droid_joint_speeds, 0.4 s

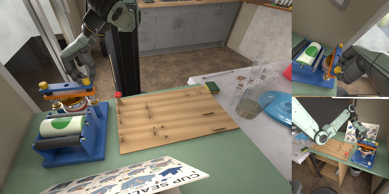R joints 42 21 93 -40 -110 76, 384 -444 1034, 0 0 -100, -69 -72 0, 16, tips 13 36 148, 31 76 151, 7 66 148, -13 51 68. Torso joints 807. Camera 851 -519 1328, -57 44 -69, 62 79 -1

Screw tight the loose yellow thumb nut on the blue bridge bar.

[0.00, -0.01, 0.02, 0.00, 0.00, 0.00, 0.72, 0.013, -0.012, 0.003, 0.000, 0.013, -0.002, 0.004, 0.040, 0.005, 0.000, -0.006, 0.024, 0.000]
